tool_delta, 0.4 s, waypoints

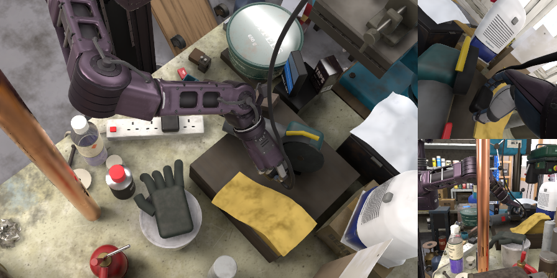R 190 919 312, 10 99 -10, 67 -14 -73, 54, tips 13 5 105, 20 72 106, 5 72 105, -8 33 50, -18 33 45. Camera 1083, 6 93 37, 100 -6 0

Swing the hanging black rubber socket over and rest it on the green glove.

R500478473500500500485t502535493i499482498m499482496r500500499l500501498
